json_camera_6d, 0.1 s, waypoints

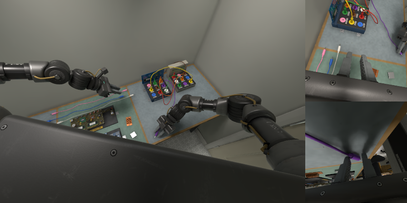R 32 209 734, -53 72 45, 60 70 -40, 27. L -204 -66 669, 59 16 79, 39 80 -46, 21. Base. Head 12 60. Camera 759, 0 -50 -87
{"right": {"position": [0.032, 0.209, 0.734], "rotation": [0.598, -0.059, 0.800, 0.599, 0.696, -0.396], "gripper": 0.027}, "left": {"position": [-0.204, -0.066, 0.669], "rotation": [0.704, -0.580, -0.409, 0.392, 0.798, -0.457], "gripper": 0.021}, "base": [0.000, 0.000, 0.000], "head": [0.202, 1.050]}

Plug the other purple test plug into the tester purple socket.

{"right": {"position": [0.031, 0.211, 0.736], "rotation": [0.598, -0.059, 0.799, 0.598, 0.697, -0.396], "gripper": 0.027}, "left": {"position": [-0.203, -0.066, 0.669], "rotation": [0.702, -0.584, -0.408, 0.399, 0.797, -0.454], "gripper": 0.022}, "base": [0.000, 0.000, 0.000], "head": [0.198, 1.049]}
